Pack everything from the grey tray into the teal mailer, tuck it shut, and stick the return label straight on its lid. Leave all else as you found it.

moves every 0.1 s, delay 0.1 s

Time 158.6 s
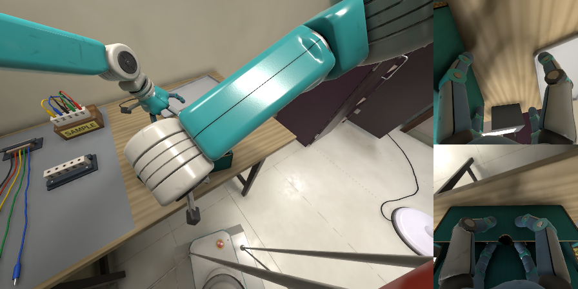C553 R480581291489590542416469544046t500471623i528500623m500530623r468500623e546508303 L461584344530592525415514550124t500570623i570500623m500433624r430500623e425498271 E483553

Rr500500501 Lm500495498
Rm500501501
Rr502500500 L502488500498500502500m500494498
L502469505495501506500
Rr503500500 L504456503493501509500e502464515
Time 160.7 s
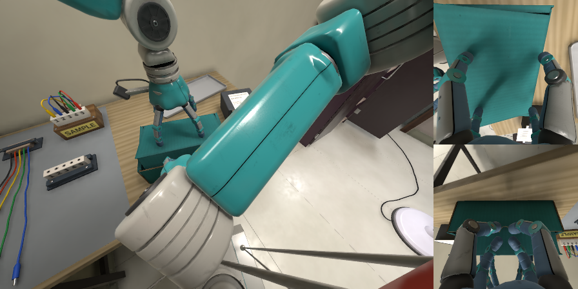C553 R482575285483576563418453534019t500482620i514500618m500514618r485500619e541510299 L475567318501600501413501549126t500570623i570500623m500431623r430500623e427473280 E483553

R514486498514493494500t500496502i505500503m500505503r496500503 L502512494504500501500m500499500
R515483518511491489500t500501500i498500500m500498500r502500500 L502511495505500501500i501500500
R516482524511491488500t500498501i504500502m500504502r496500502 L502510496
R516482523511490488500t500498501 L501509496
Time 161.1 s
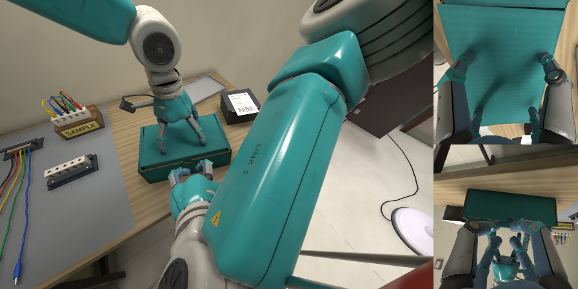C553 R488570282481562576413453516024t500480622i517500621m500517621r483500621e537510297 L476572316501600505413498549126t500570623i569500623m500430623r430500623e428475279 E483553

R516482523511490487500 L500508497
R516482523511491487500e499474517 L500506498
R516482524511491488500r499500500
R515484525511490488500
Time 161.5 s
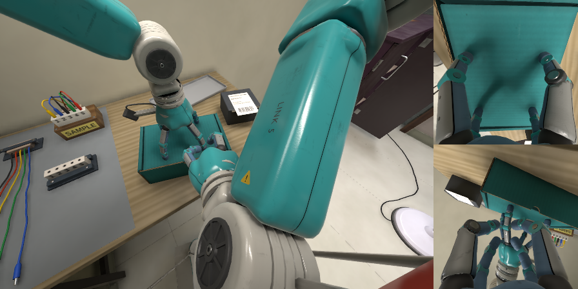C553 R495562293479553582405469496030t500478623i521500623m500521623r479500623e537500305 L476576315501600506413498549126t500570623i570500623m500430623r430500623e429478279 E483553

R515485526511490488500 Li500500501
R514487527511491488500
R512490528511491488500
R510495530511490488500e498477507
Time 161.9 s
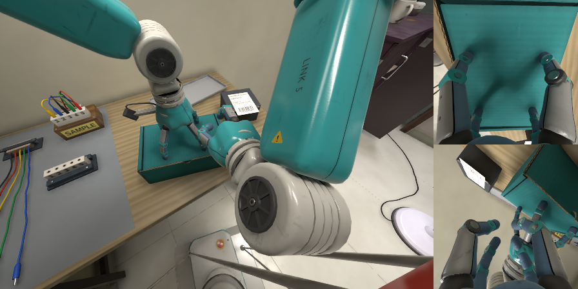C553 R501556304475543587403489478030t500478623i521500623m500521623r478500623e538488311 L476576315500600505413498549126t500570623i570500623m500430623r430500623e429478279 E483553

R508501530511490488500
R507506530511490488500e502493503
R507512528511490487500e512504504 L500501499501500500500i499500500m500501501
R511516526511491487500e519512504
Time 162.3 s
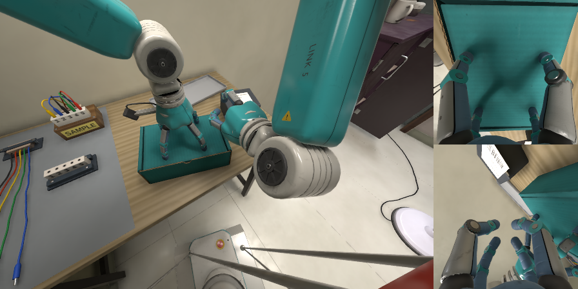C553 R505556318469533589408511463030t500478623i521500623m500521623r478500623e538481313 L476575315500600505413498549126t500570623i570500624m500430623r430500623e429478279 E483553

R516518522511491488500e523516503
R520519517510490488500e526518502
R522520513510490488500e527519501 Li499500500m500501500
R525520510511490488500e528521499
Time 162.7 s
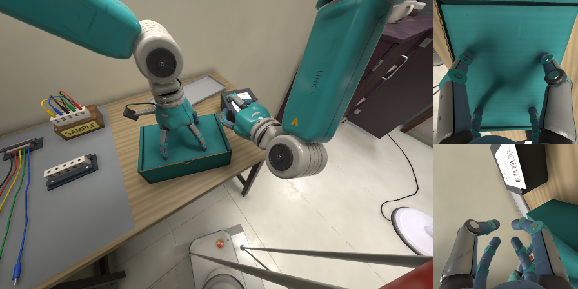C553 R512565329460525588420538453030t500478623i521500623m500521623r478500623e551490314 L476576315501600505413498550126t500570623i570500623m500430623r430500623e429478279 E483553

R526519508511490488500e532521497
R527519507511490488500e536520496 Li499500500
R527519506511490487500e536519494
R521515504508492490500e527514495
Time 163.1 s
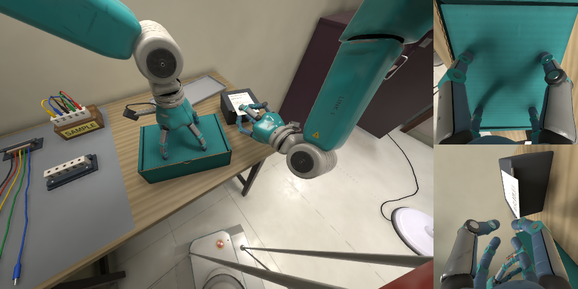C553 R523574333451518585436559451030t500478623i521500623m500521623r478500623e565499312 L476576315501600505413498550126t500570623i570500623m500430623r430500623e429478279 E483553

R510506502504496496500
R502500500501499499500
hold
hold
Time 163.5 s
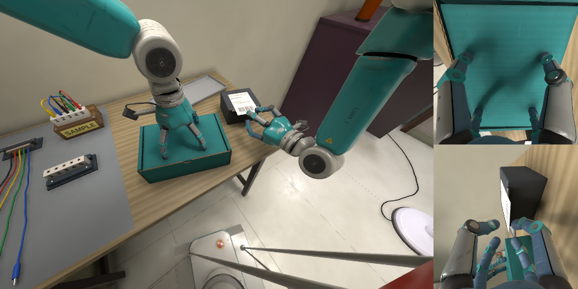C553 R527577333447517583443566451030t500478623i521500623m500521623r478500623e569500312 L476575315501600505413498550126t500570623i570500623m500430623r430500623e429478279 E483553

hold
R499504503t500503500i497500500m500497500r503500500e505505497
R498509507t500503499i495500498m500495498r505500498e510510494
R498507512t500503500i496500500m500497500r503500500e512508495 Li498500501
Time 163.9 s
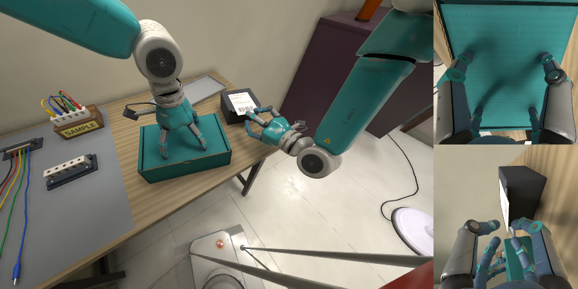C553 R526579334447517583443566451028t500479623i520500623m500520623r480500623e569501311 L476576315501600505413498549126t500570623i570500623m500430623r430500623e429478279 E483553

R497503515t500504500i495500500m500496500r505500500e511503498
R496500515m500497501e509501499
R497499512t500504500i495500500m500496500r505500500e506500499 L500499499
R499498507t500504500i495500500m500495500r505500500 L499488499
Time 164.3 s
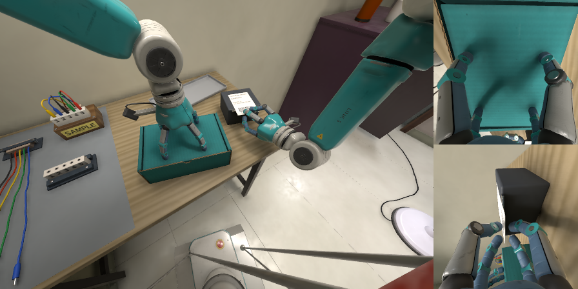C553 R525580341447517583443566451018t500484623i515500623m500516623r485500623e574503310 L476576315501600505413498549126t500570623i570500623m500430623r430500623e429478279 E483553

R499497501t500504500i495500500m500495500r505500500 L496476499t500496500i495500501m500505501r504500500
R499491499501500500500t500504500i495500500m500495500r505500500e507497501 L490472501501496500500t500488500i488500500m500512500r512500500e488475503
R500483499502500501500t500504500i495500500m500495500r505500500e516494502 L482476501500492500500t500488500r512500500
R501471498504500501500t500504500i495500500m500495500r505500500e525489502 L474481502499488500500t500491499i490500499m500510499r511500499
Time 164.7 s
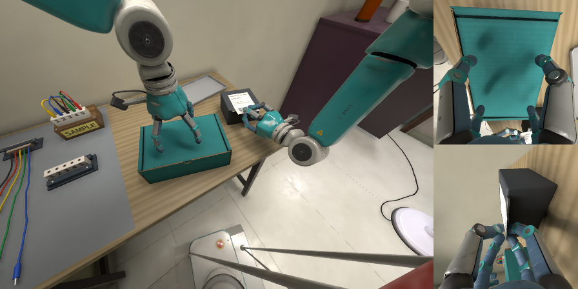C553 R524577342447515584443566452008t500489623i510500624m500510623r490500623e578501310 L472566315500600506410498544106t500560623i559500624m500440624r440500623e424469280 E483553

R499461497505500501500t500504501i494500500m500495500r502500500e531486501 L468485502498485499500t500495500i490500500m500510500r511500500
R490463491505500501500t500504500i494500499m500494499r500500499e526493498 L464488503498483499500t500495500i489500500m500511500r512500500
R481473483504500501500t500503498i492500496m500493496r508500496e510502497 L463489503498482499500t500495500i488500500m500512500r513500500
R472486475t500508494i485500490m500486491r516500491e490509498 L463488503498482500500t500493500i489500500m500511500r512500500
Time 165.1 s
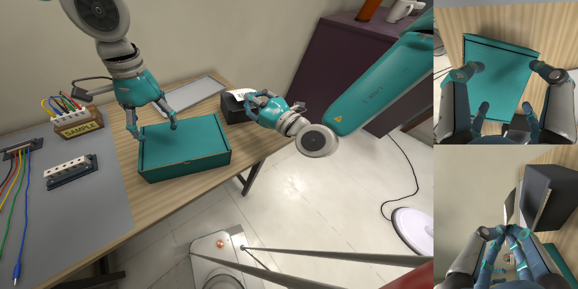C553 R522564339447510584442568456003t500491624i507500625m500508624r491500624e587498310 L459561317501600503403500525090t500554623i549500623m500451623r451500623e415465278 E483553

R464494469500499501500t500512491i479500485m500480486r521500487 L466489502499484500500t500492500i488500500m500512500r512500500
R462498466t500512492 L478493501499490500500t500491500i488500500m500512500r512500500
R462498466t500509494i483500488m500484489r516500490 Lt500492500i489500500m500512500r510500500
R463499466t500506496i486500491m500487492r513500493e469519491 Lt500489500i494500500m500505500r505500500
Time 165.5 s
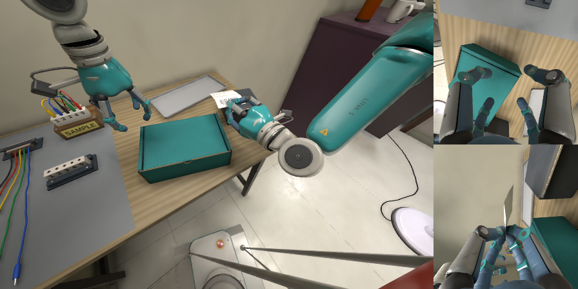C553 R507561326447509584442568455000t500493622i506500623m500507623r494500623e580503309 L447558318501600501400501506067t500544623i536500624m500464623r465500623e406462275 E483553

R462499467500499500500e467518490 Lt500488500i496500500m500505500r504500500
R461499467t500507496e468518488 Lt500497500i497500499m500503499
R462498466e468518485 Lt500495498i489500497m500511497r511500497
R463498466e467517482 Lt500496500i499500500m500501500r501500500
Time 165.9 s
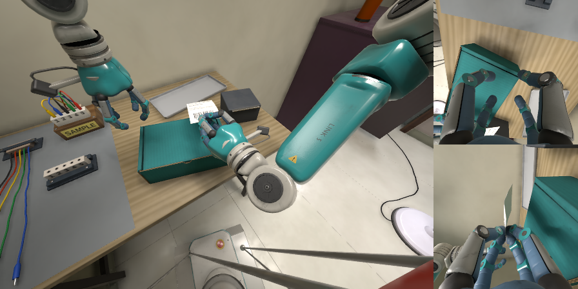C553 R490561312446509584442568455001t500493622i506500623m500507623r494500623e567512304 L447558318501600501400501506051t500535623i530500623m500470623r470500623e406462275 E483553

R465498469499500499500 Lt500495499i496500499m500504499r504500499
R478498480 Lt500491498i490500497m500510497r509500497
Lt500499500i501500500m500499500r499500500
R500499500 Lt500501501i506500501m500494501r494500501
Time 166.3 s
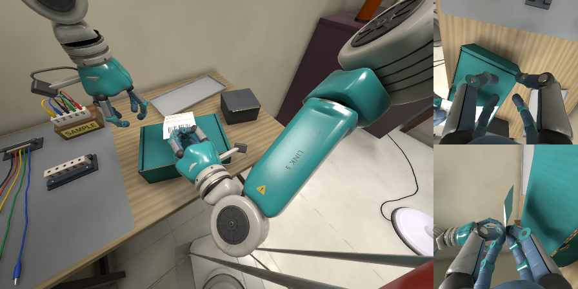C553 R478561302446511584443568454001t500493622i506500623m500507623r494500623e555518297 L447558318501600501400501506035t500527621i522500621m500478621r478500621e406462275 E483553

Lm500492502r492500502
R500499500499499500500 L503500500
R500504501494499499500 L521504505i502500501m500498501r498500501
R500510503487499497500 L542508512
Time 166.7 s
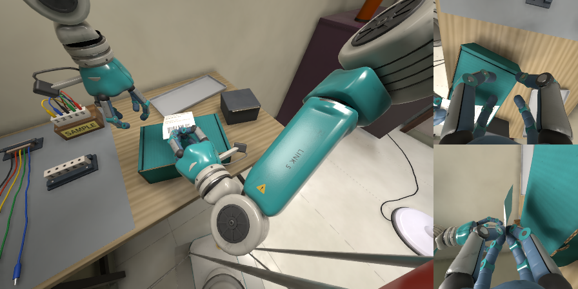C553 R478562302446512583443567453001t500493622i506500623m500507623r494500623e555518298 L448559318501600501400501506045t500529623i529500623m500471623r471500623e406462276 E483553

R501513503484499496500 L552510514e545520511
R500512502483499496500 L550511514501500500500e547519508
R499512500483500496500 L537515509
R500511500485500496500 L524518504
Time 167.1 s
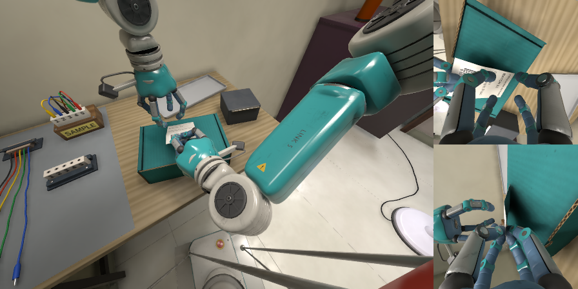C553 R477568303446535577447557437001t500493622i506500623m500507623r494500623e558516300 L469564324501600501400501506046t500529623i530500623m500470623r470500623e424470279 E483553

R500507499491500497500 L513520501
R500502500497500499500t500505498i489500494m500489494r510500495 L505521498
Rt500502499i496500498m500496498r503500498 L501518497
R500499502t500499500i501500500m500501500r499500500 L500513498
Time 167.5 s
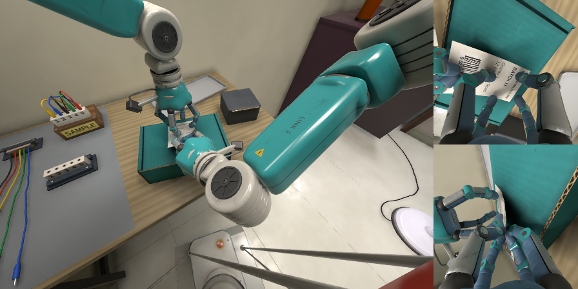C553 R477571303447545572449551431002t500492622i507500624m500507623r493500623e560515301 L474574324501600502400501506046t500530623i529500623m500470623r470500623e433481278 E483553

Rt500498500i502500500m500502500r498500500 L500507498
Rt500497499i501500499m500503500r498500499
R500498500t500496500i502500499m500505500r497500499 Li502500501
Rt500494500i506500498m500507500r493500499
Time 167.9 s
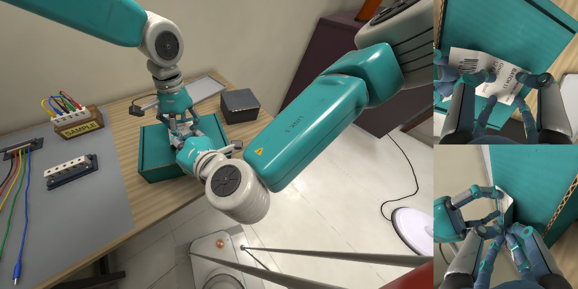C553 R477571304447545572449551431007t500489622i511500625m500509623r490500623e560515301 L474575325501600502400501506046t500529623i529500622m500470623r470500623e433482278 E483553

Rt500496501i505500498r493500500
Ri504500497r495500500
R502499498i502500499r499500500 Li499500500
R502499494i500500501
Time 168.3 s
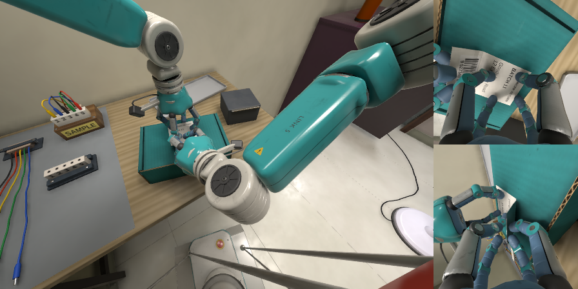C553 R477571304447544572449551431017t500484623i517500622m500515623r484500623e560515301 L474575325501600502400501506045t500529623i530500623m500471623r471500623e433482278 E483553

R503499488i499500501r501500500e497502498 Lt500501501
R504498482 Lr499500501
R506497477
R507496473
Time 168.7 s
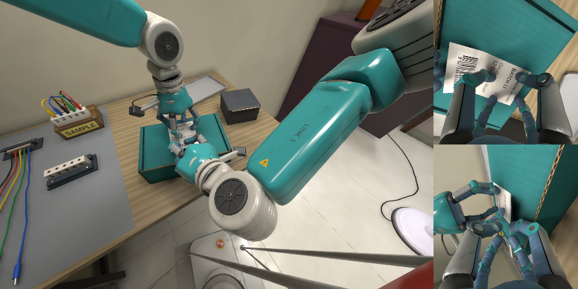C553 R479571297447545572449551431018t500484623i516500623m500516623r484500623e559517300 L474575325501600502400501506045t500529623i529500623m500470623r471500623e433482278 E483553

R506495475 Lm500499501
R504497485
hold
hold
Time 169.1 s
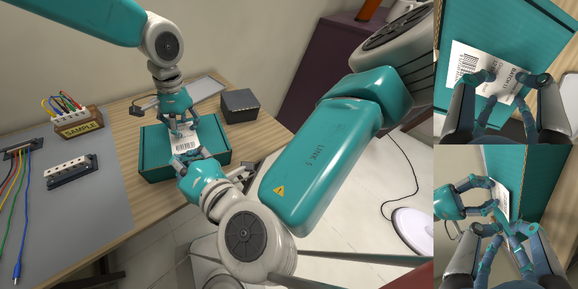C553 R481570290447544572449551431018t500484623i516500623m500516623r484500623e559519297 L474575325501600502400501506045t500529623i529500623m500471623r471500623e433482278 E483553

Lt500502500
hold
Lr498500501
R500499501
hold
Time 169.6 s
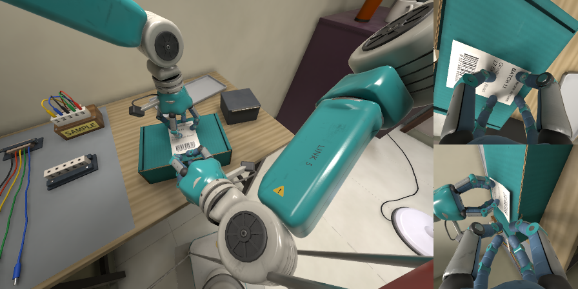C553 R481570290447544572449551431018t500484623i516500623m500516623r484500623e559519297 L474575325501600502400501506046t500530623i529500623m500471623r471500623e433482278 E483553

hold
R517494505t500498500i501500500m500502500r498500500 L500494496t500501501
R535488510t500490500i510500500m500510500r490500500e528486515 L501486492
R543486511t500489500i511500500m500511500r489500500e534482517 L504485483t500499500
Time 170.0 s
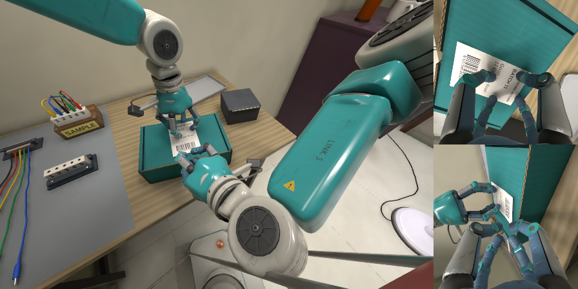C553 R486568292447545572449551431020t500483623i517500623m500516623r484500623e562518298 L474573323501600502400501506048t500531624i529500623m500470624r469500624e432481278 E483553

R543486510i509500500e535482515 L506491473m500501499r501500499e493481503
R542486510e537481512 L507498473e497487502
R542485511e537478510 L505503479e500495501
R543486511e537476508 L503509488
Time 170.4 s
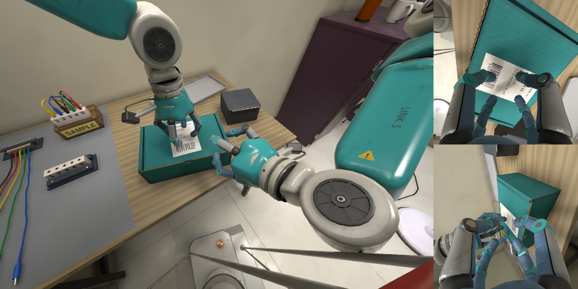C553 R507562297447544572449551431040t500473623i527500623m500526623r474500623e581508306 L477572313501600502400501506046t500530623i529500623m500471623r470500623e429473280 E483553

R542487511e537475506 L502513496
R542487510e538473503 L501509499
R539487509e536473501 L499500499
R524491506e522482500 L497484499r500500501
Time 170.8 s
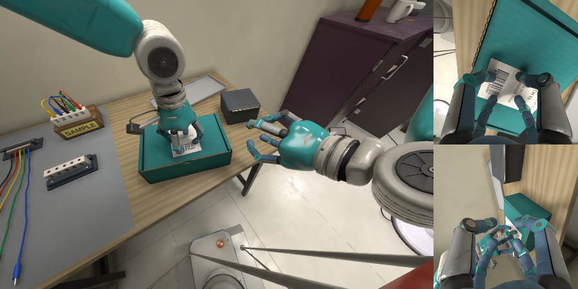C553 R525556302447545572449551431040t500473623i527500623m500527623r473500623e597496307 L477575312501600502400501506046t500530623i529500623m500471623r470500623e430476279 E483553

L492470499
R500499500 L477468498
L463474496
R500499499 L454478495e461474493
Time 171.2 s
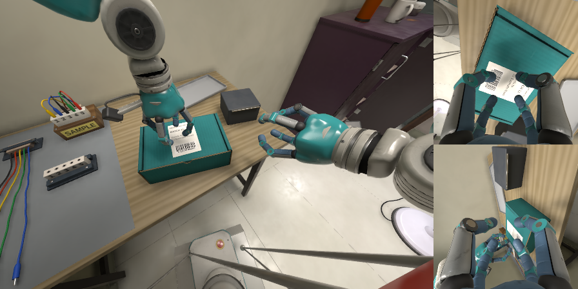C553 R527556302447544572449551431040t500473623i527500623m500527623r473500623e599494307 L468563311501600502400501506046t500530623i529500623m500471623r470500623e420465279 E483553

L451479495
L450479495
L454481495
L471488496
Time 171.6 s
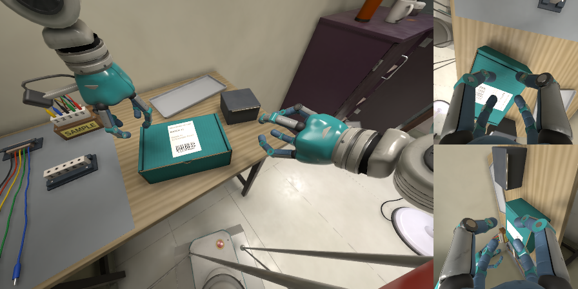C553 R527556302447544572449551431040t500473623i527500623m500527623r473500623e599494307 L449556310501600502400501506046t500530623i529500623m500471623r470500623e406457275 E483553

hold
hold
L501499500
hold
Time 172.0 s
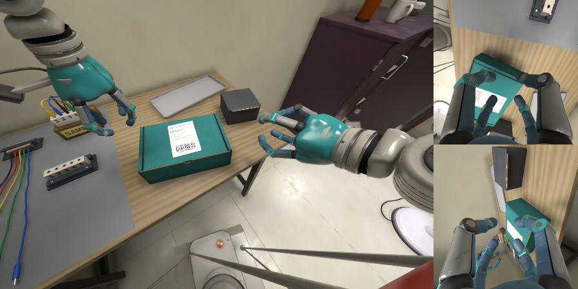C553 R527556302447544572449551431040t500473623i527500623m500527623r473500623e599494307 L444554309501600502400501506046t500530623i529500623m500471623r470500623e400455273 E483553

hold
hold
R500499498
hold
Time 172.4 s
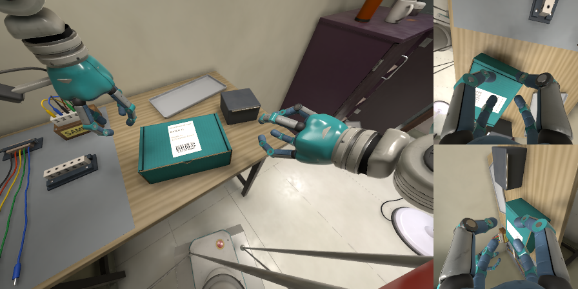C553 R527556302447544572449551431040t500473623i527500623m500527623r473500623e599494307 L444554309501600502400501506046t500530623i529500623m500471623r470500623e400455273 E483553

R500498499
hold
hold
hold
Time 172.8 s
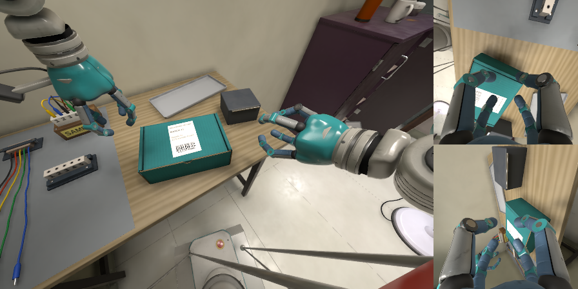C553 R527556302447544572449551431040t500473623i527500623m500527623r473500623e599494307 L444554309501600502400501506046t500530623i529500623m500471623r470500623e400455273 E483553

R500499499
hold
hold
hold
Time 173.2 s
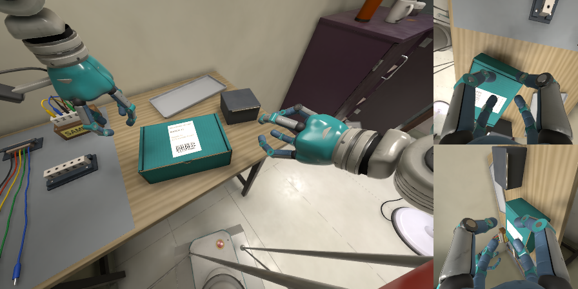C553 R527556302447544572449551431040t500473623i527500623m500527623r473500623e599494307 L444554309501600502400501506046t500530623i529500623m500471623r470500623e400455273 E483553

hold
